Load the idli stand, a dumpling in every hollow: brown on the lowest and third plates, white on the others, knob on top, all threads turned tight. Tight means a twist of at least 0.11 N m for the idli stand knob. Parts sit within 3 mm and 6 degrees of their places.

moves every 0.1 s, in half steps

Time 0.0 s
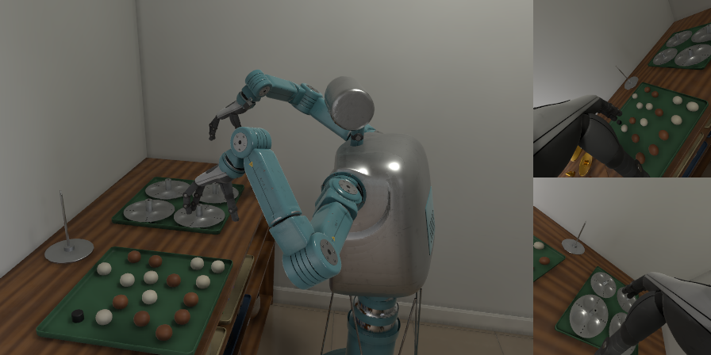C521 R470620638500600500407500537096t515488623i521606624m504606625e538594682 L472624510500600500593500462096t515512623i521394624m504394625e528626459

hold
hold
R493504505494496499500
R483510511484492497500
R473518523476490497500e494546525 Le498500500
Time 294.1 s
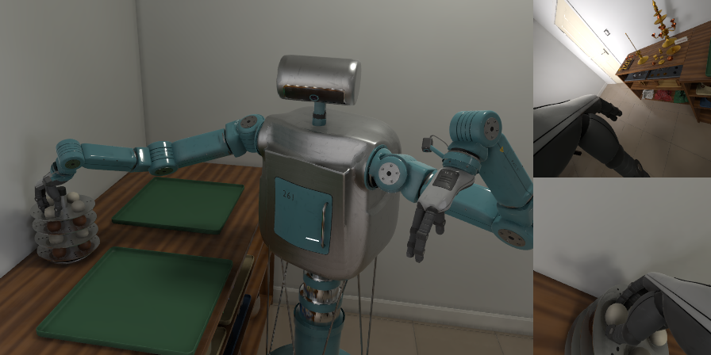C521 R342660575500600500413500549036t515520624i521572625m504572625e421627607 L579604446500600500564500577096t515512623i521394624m504394625e639610479

Rt501504499i500498499
Rt501505499
R500500500t500506499i500497499m500498499
R500492500498498500500i500497500
R500482502498496500500
R500464502500492500500
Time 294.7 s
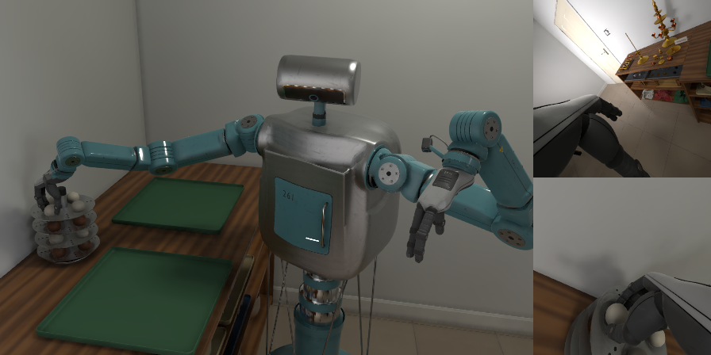C521 R342658576500600499412501548034t515522624i521571625m504571625e421627607 L579604446500600500564500577096t515512623i521394624m504394625e639610479

R500454502500488500500
R499460504500490500500
R499474504500494500500
R500486500500496500500
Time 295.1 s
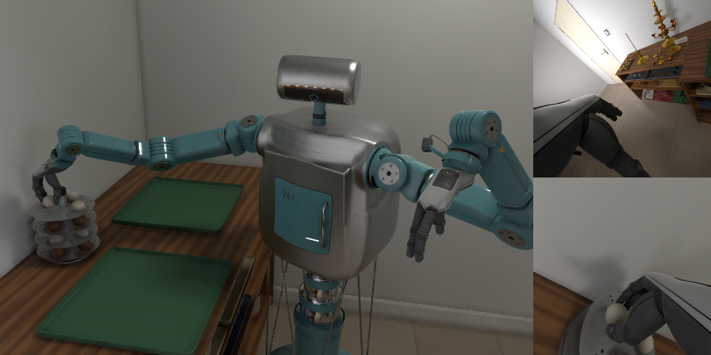C521 R342650576500600500409500542034t515522624i521571625m504571625e420624609 L579604446500600500564500577096t515512623i521394624m504394625e639610479

hold
hold
hold
R500508500
R500518500
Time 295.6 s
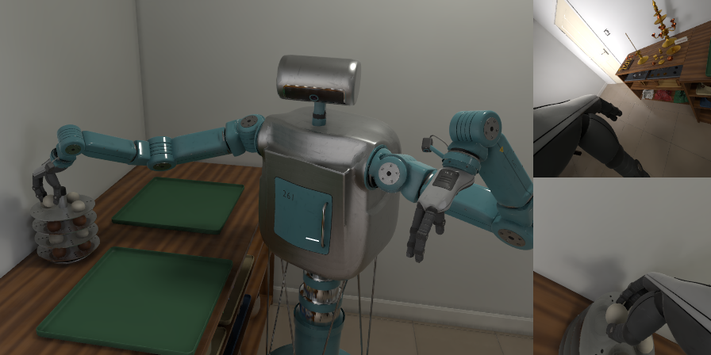C521 R342651576500600500409500542033t515522624i521571625m504571625e420624609 L579604446500600500564500577096t515512623i521394624m504394625e639610479

R500534500
R500544502
R500538502
R500526500t500503500
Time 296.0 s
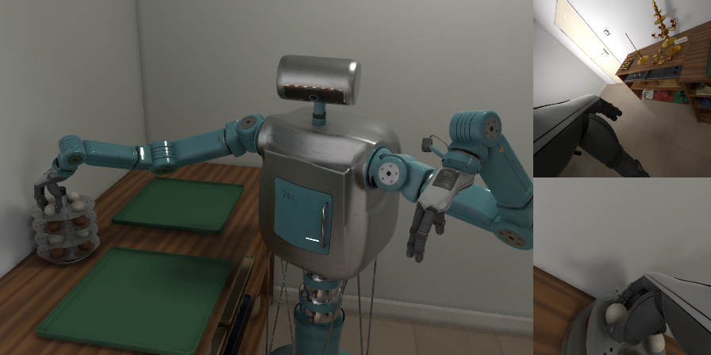C521 R342658576500600500409500542033t515523624i521571625m504571625e421628610 L579604446500600500564500577096t515512623i521394624m504394625e639610479

R500512498t500501500i500499500m500499500
R500506500t500499500i500501500m500501500
Rt500499500i500502500m500502500
R500498500t500498500i500503500m500503500
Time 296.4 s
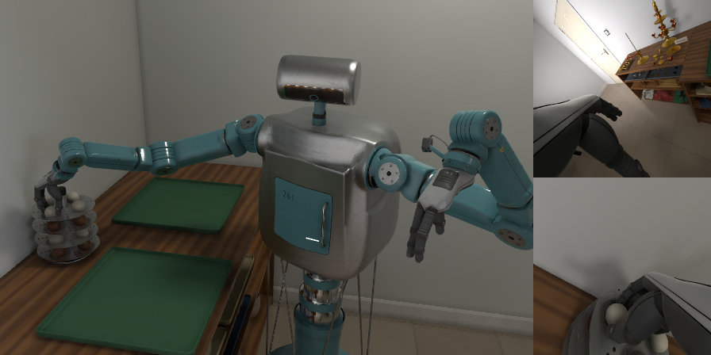C521 R342660576500600500409500542035t515521624i521572625m504572625e421628610 L579604446500600500564500577096t515512623i521394624m504394625e639610479

R500484500t500497500i500503500m500503500
R501466496t500496500i500503500m500503500
R502444480503496505500i500503500m500503500e494474490
R507436457507490508500
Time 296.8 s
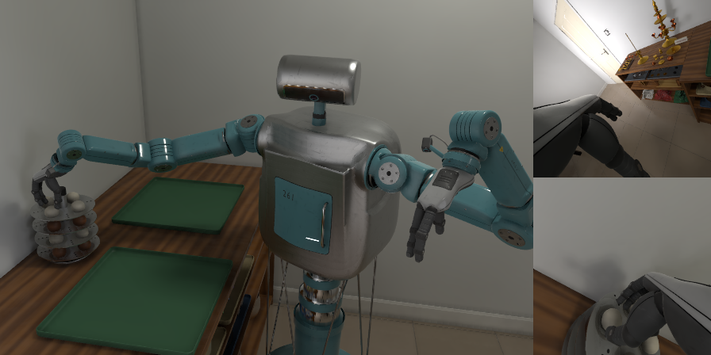C521 R342651574498600501408498540043t515518624i521576625m504576625e420625609 L579604446500600500564500577096t515512623i521394624m504394625e639610479

R512462427512482513500t500495500i500505500m500505500
R516502401515474518500
R515530395516470522500
R515542405515470524500
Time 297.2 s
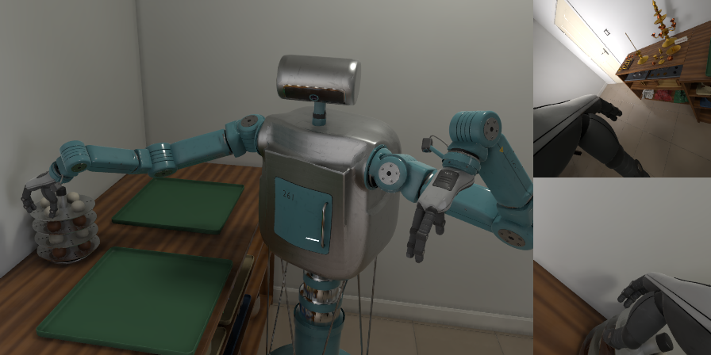C521 R345652554484598510404482521051t515514624i521580625m504580625e421626600 L579604446500600500564500577096t515512623i521394624m504394625e639610479

R513552429513470525500
R510564455511470525500
R507576485509470524500
R505584507509470524500
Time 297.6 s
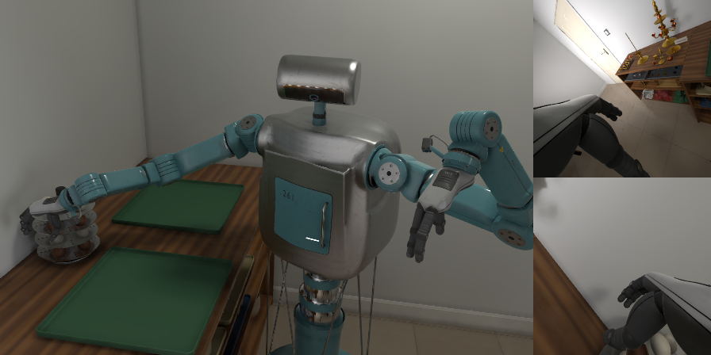C521 R346663546467593513406466501052t515513624i521580625m504580625e424635602 L579604446500600500564500577096t515512623i521394624m504394625e639610479

R504588519507470524500e514536569
R504582521505472522500e513526562
R504564517503480515500
R502542511502486511500
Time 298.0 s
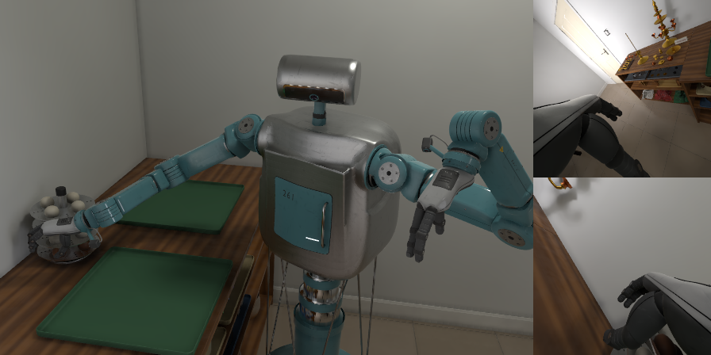C521 R346681550450586508414452481052t515513624i521580625m504580625e427642614 L579604446500600500564500577096t515512623i521394624m504394625e639610479

R501520506
hold
hold
hold
R508498500502496498500
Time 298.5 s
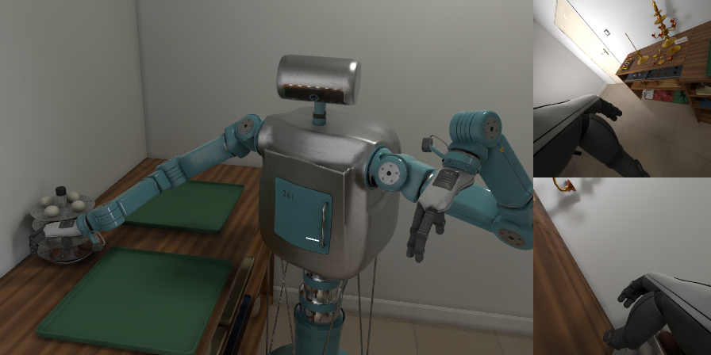C521 R346682551448585508415451479052t515513624i521580625m504580625e428643616 L579604446500600500564500577096t515512623i521394624m504394625e639610479

R522496503504490499500
R542494505509480498500
R558492508513474495500
R568490509515470495500
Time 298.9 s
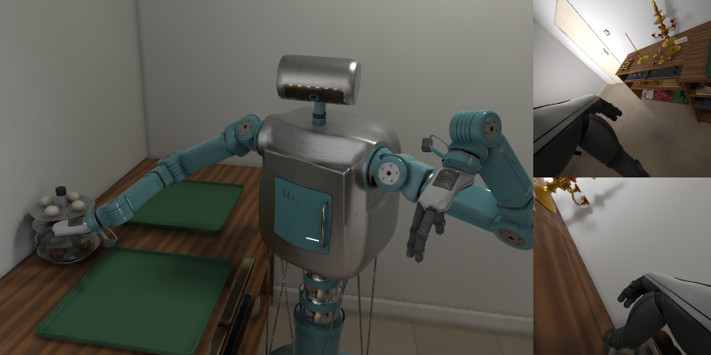C521 R354681552449586506418454466052t515513624i521580625m504580625e428640624 L579604446500600500564500577096t515512623i521394624m504394625e639610479

R572490508515468495500
R574490508515466497500
R572490508515466497500
R572490508515468499500
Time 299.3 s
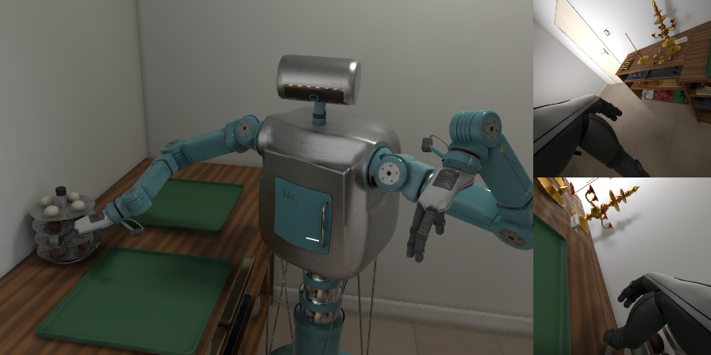C521 R369679553449586504428460443052t515513624i521580625m504580625e428633636 L579604446500600500564500577096t515512623i521394624m504394625e639610479

R570490507515470499500
R570492507514470501500
R564492508514472501500
R548494506512478501500
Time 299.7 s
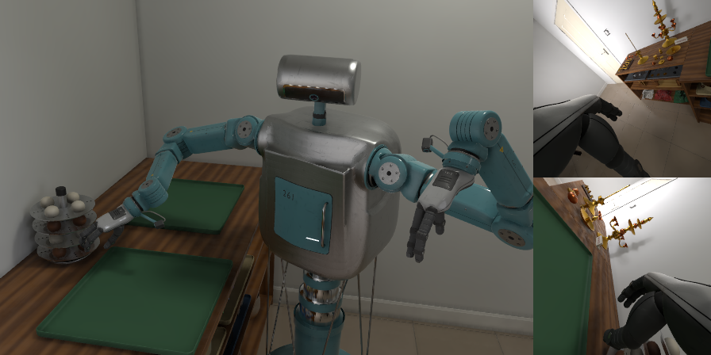C521 R382677554448586502441466427052t515513624i521580625m504580625e429625643 L579604446500600500564500577096t515512623i521394624m504394625e639610479

R530496504508486502500
R514498501
hold
R500500500
